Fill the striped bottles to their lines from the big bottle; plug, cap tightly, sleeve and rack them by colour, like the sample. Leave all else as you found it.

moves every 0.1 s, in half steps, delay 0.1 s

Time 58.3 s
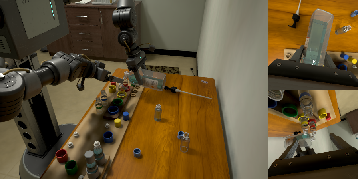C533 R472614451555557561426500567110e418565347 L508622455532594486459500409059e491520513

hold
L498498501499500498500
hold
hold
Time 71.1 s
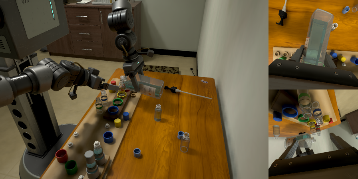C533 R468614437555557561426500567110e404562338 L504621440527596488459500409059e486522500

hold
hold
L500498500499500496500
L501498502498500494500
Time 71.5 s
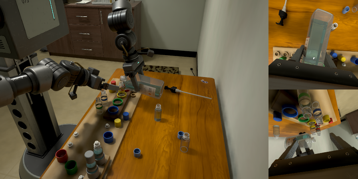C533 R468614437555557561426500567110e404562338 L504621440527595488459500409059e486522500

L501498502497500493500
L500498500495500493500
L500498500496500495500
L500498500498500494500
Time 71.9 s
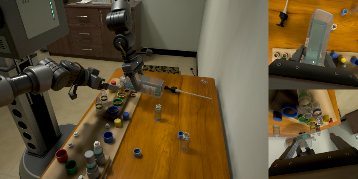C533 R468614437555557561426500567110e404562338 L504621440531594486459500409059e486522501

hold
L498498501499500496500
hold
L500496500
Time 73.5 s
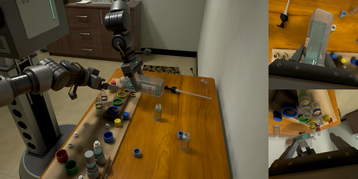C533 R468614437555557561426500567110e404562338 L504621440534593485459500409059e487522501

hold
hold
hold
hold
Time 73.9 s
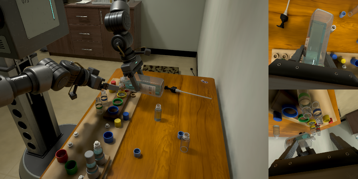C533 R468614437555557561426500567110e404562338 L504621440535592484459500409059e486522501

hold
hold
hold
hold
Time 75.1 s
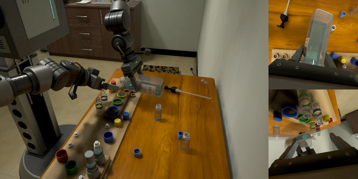C533 R468614437555557561426500567110e404562338 L504621440535592484459500409059e486522501

hold
hold
hold
hold
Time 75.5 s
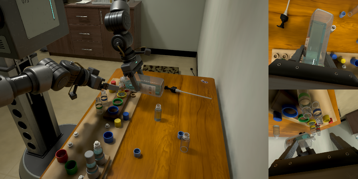C533 R468614437555557561426500567110e404562338 L504621440535592484459500409059e486522501

L498498501
hold
hold
hold
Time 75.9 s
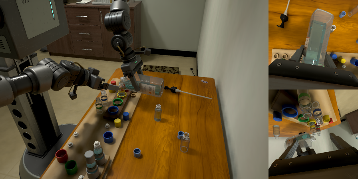C533 R468614437555557561426500567110e404562338 L504621440535592484459500409059e486522501

L500498500499500498500
hold
hold
hold
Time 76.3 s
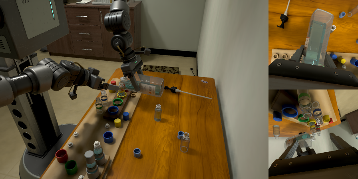C533 R468614437555557561426500567110e404562338 L504621440536592484459500409059e486522501

hold
L499496503
hold
hold
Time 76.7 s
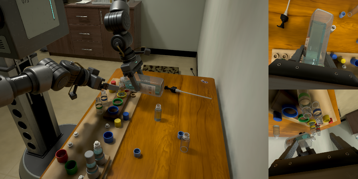C533 R468614437555557561426500567110e404562338 L504621441535592484459500409059e486522501

hold
hold
hold
hold
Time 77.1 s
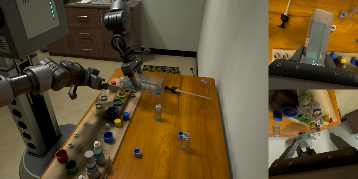C533 R468614437555557561426500567110e404562338 L504621441535592484459500409059e487522501

hold
hold
hold
hold
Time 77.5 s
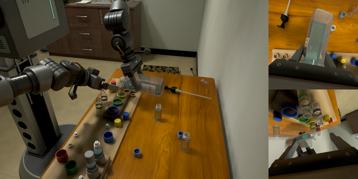C533 R468614437555557561426500567110e404562338 L504621441536592484459500409059e487522501

hold
L500498500499500498500
hold
hold
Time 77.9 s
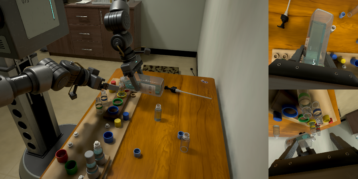C533 R468614437555557561426500567110e404562338 L504621441536592484459500409059e487522501

hold
hold
hold
hold
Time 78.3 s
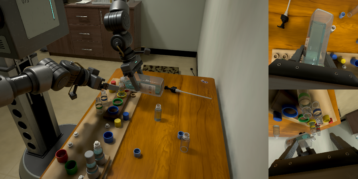C533 R468614437555557561426500567110e404562338 L504621440536592484459500409059e486522501

hold
hold
hold
hold
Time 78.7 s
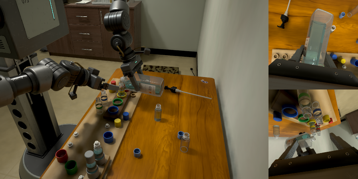C533 R468614437555557561426500567110e404562338 L504621440536592484459500409059e486522501

hold
hold
hold
hold
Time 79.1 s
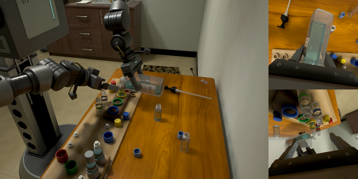C533 R468614437555557561426500567110e404562338 L504621440536592484459500409059e486522501

hold
hold
hold
hold
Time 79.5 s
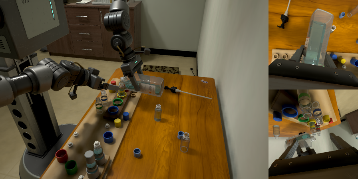C533 R468614437555557561426500567110e404562338 L504621440536592484459500409059e486522501

hold
hold
hold
hold
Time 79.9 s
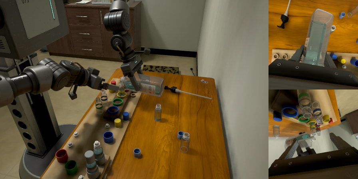C533 R468614437555557561426500567110e404562338 L504621440536592484459500409059e487522501

hold
hold
hold
hold
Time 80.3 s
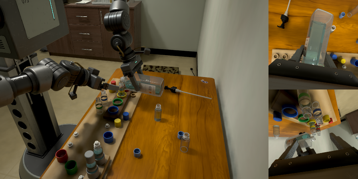C533 R468614437555557561426500567110e404562338 L504621440536592484459500409059e487522501

hold
L498496501
L498496501499500498500
hold
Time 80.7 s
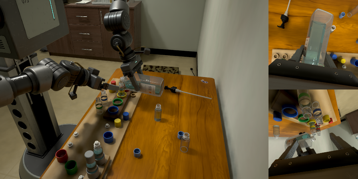C533 R468614437555557561426500567110e404562338 L504621441536592484459500409059e486521501

hold
hold
hold
hold
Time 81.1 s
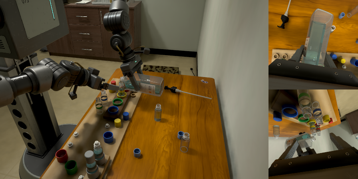C533 R468614437555557561426500567110e404562338 L504620441537592484459500409059e486521501

hold
hold
hold
hold
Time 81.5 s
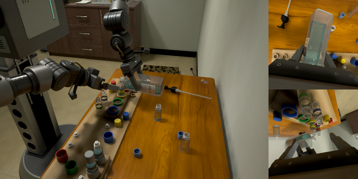C533 R468614437555557561426500567110e404562338 L504620441537592484459500409059e486521501

hold
hold
hold
L500498500
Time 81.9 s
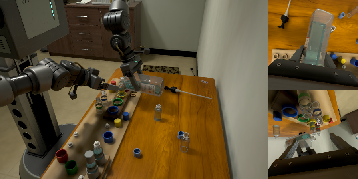C533 R468614437555557561426500567110e404562338 L504620441537592484459500409059e486521501

hold
L500500500501500502500
L498504501502500506500
L498506501503500507500e499502496
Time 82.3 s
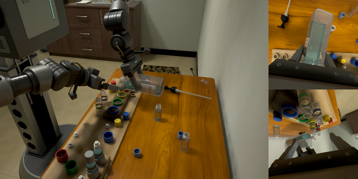C533 R468614437555557561426500567110e404562338 L504621440536592484459500409059e486521501

L498504501503500507500e499502496
L500502500502500506500e499500496
L500500500502500506500e499500498
L498498501501500504500e499500498
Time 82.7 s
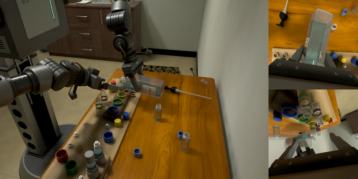C533 R468614437555557561426500567110e404562338 L504622440531594486459500409059e486522501

L498496501501500504500e500500500
Le500498500
hold
hold
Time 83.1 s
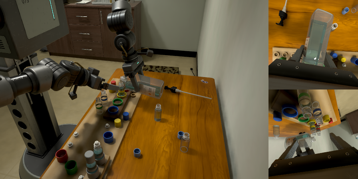C533 R468614437555557561426500567110e404562338 L504622440529595487459500409059e486522501

L500498500
hold
hold
hold
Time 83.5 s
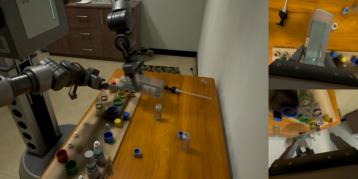C533 R468614437555557561426500567110e404562338 L504622440529595487459500409059e486522501

hold
hold
hold
hold
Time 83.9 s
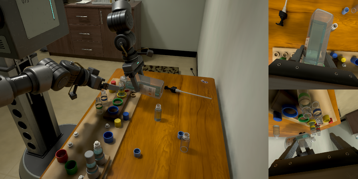C533 R468614437555557561426500567110e404562338 L504622440529595487459500409059e486522501

hold
hold
hold
hold
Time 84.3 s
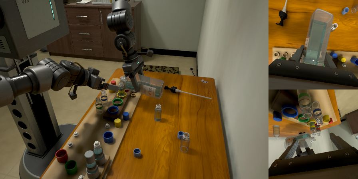C533 R468614437555557561426500567110e404562338 L504622440529595487459500409059e486522501

hold
hold
hold
hold
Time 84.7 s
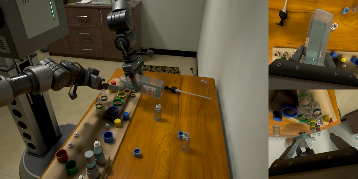C533 R468614437555557561426500567110e404562338 L504622440529595487459500409059e486522501

hold
hold
hold
hold
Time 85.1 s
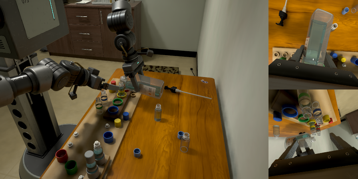C533 R468614437555557561426500567110e404562338 L504622440529595487459500409059e486522501

hold
hold
hold
hold
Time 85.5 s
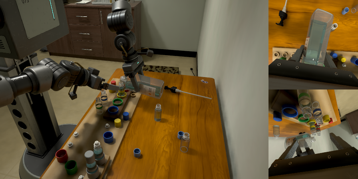C533 R468614437555557561426500567110e404562338 L504622440529595487459500409059e486522501

hold
hold
hold
hold
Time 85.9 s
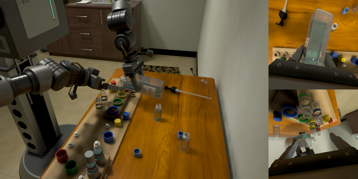C533 R468614437555557561426500567110e404562338 L504622440529595487459500409059e486522501

hold
hold
hold
hold
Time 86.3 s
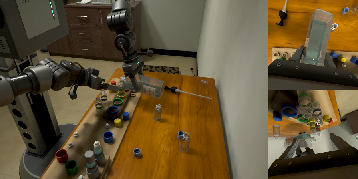C533 R468614437555557561426500567110e404562338 L504622440529595487459500409059e486522501

hold
hold
hold
hold
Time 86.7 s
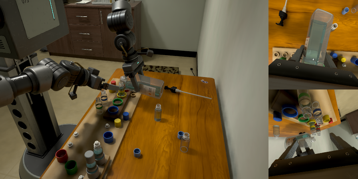C533 R468614437555557561426500567110e404562338 L504622440529595487459500409059e486522501

R497500499 L498494501
R494500496 L496490501
R487502494 L493486503
R480504493 L488480502
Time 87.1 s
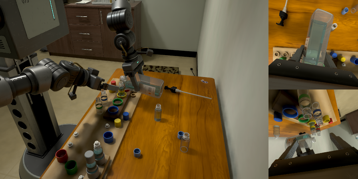C533 R467614436555557561426500567110e403562337 L503621441529595487459500409059e486521501

R474506488e476498488 L485474501
R468506484 L481468501
R466506483 L479464501
R464508484 L477462502
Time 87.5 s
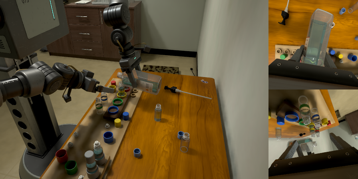C533 R462615434555558560426500567110e398562335 L500616441529595487459500409059e486518501

R463508482 L475466503
R463508482 L474470499
R463508482 L473478495
R468508482 L469484490
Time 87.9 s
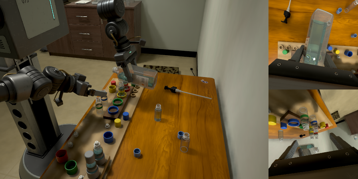C533 R455616430555557561426500567110e390563332 L496609441529595487459500409059e485513502

R472506487 L465492487
R477504489 L465496486499500498500
R485504493 L464502484e483496472
R490502495 L465506481e482500470
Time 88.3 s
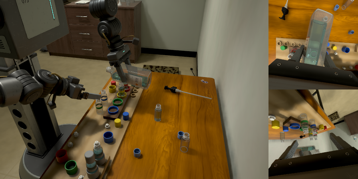C533 R449618427555557560426500567110e383563330 L489608438529595487459500409059e483511498

L470512482e485506471
L477516483
L484522485
L491528486
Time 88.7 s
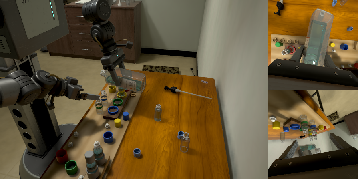C533 R449618427555557561426500567110e381563330 L483611435529595487459500409059e480512493

L500532487
L505536490499500498500
R500500500 L507536491
L505534492
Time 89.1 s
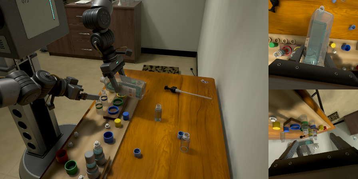C533 R449618427555557561426500567110e381563330 L483618432530595487459500409059e479518490

L504528492
L502522495e503528497
L503514497e504526500
L502510499e505522502
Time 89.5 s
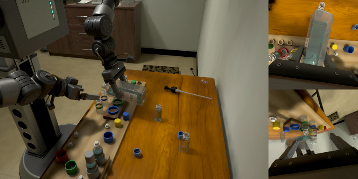C533 R449618427555557561426500567110e381563330 L484624431530594487459500409059e479523488

Le503510501
hold
hold
hold
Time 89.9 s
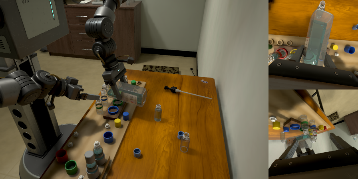C533 R449618427555557561426500567110e381563330 L484625431530594487459500409059e480526488

hold
L500498500
hold
hold
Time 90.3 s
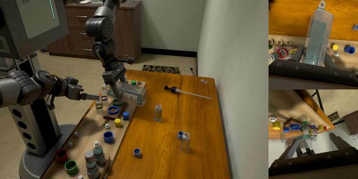C533 R449618427555557561426500567110e381563330 L484625431530594487459500409059e480526488

hold
hold
hold
hold
